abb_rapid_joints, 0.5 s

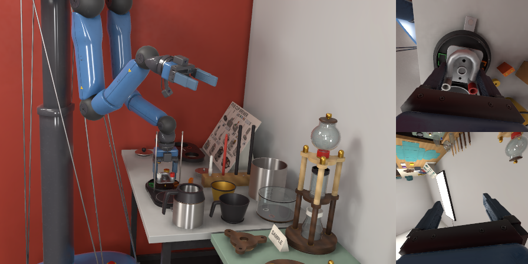R joints 30 -1 137 0 -59 0, 509 -463 546, 85 -49 -21, 50 87 0, 94. L joints -40 1 77 0 -77 -30, 344 -4 58, 0 0 -100, 94 35 0, 71. Torso joints 845. Base. Camera 594 -1808 781, -7 96 -28, 99 9 7
T_ROB_R: MoveAbsJ [30.2,-0.7,137.5,0.3,-58.7,-0.2], vmax, fine, tool0;
T_ROB_R: g_MoveTo 94.0;
T_ROB_L: MoveAbsJ [-39.9,0.7,76.6,-0.1,-77.3,-29.9], vmax, fine, tool0;
T_ROB_L: g_MoveTo 70.6;
Set_torso [845.0];
Set_base [0.0,0.0,0.0];

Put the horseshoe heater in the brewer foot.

T_ROB_R: MoveAbsJ [30.2,-0.8,137.5,0.3,-58.7,-0.1], vmax, fine, tool0;
T_ROB_L: MoveAbsJ [-39.5,1.1,75.0,0.4,-76.1,-30.4], vmax, fine, tool0;
T_ROB_L: g_MoveTo 60.6;
Set_base [0.0,0.1,0.0];
